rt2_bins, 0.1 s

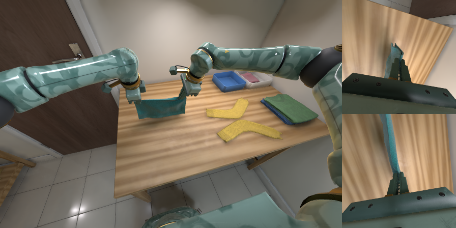R 578 -176 152, 28 22 -93, 96 -4 28, 4. L 590 29 156, 29 -1 -96, 96 -4 29, 4. Base. Head -14 49. Camera 177 -19 508, 64 -16 -75, -25 -97 0

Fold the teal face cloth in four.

0 141 121 135 127 120 130 255 139 121 135 127 120 130 255 128 128 128 128 128
